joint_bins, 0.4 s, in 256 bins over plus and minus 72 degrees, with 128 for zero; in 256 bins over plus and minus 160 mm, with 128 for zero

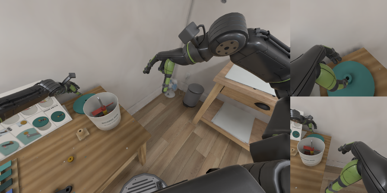R joints 96 65 -63 130 91 -70 60, 394 -135 395, 0 39 -92, 95 28 12, 96, tips 15 -12 123, 24 105 124, 6 106 125, -10 40 66, -22 39 59. L joints 86 42 -102 68 55 -36 81, 708 288 155, 27 -28 -92, -89 -43 -13, 51, tips 15 -14 124, 24 -80 125, 6 -80 126, -10 -40 66, -21 -39 60. Torso joints 473. Base. Camera 102 -21 623, 68 -18 -72, -25 -97 0

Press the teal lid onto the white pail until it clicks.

128 128 128 128 128 128 128 255 128 128 128 128 128 128 128 128 128 128 128 128 128 128 128 118 123 125 119 121 140 135 136 128 128 128 128 128 128 128 128 128 128 128 128 128 128 128 127 128 128 128
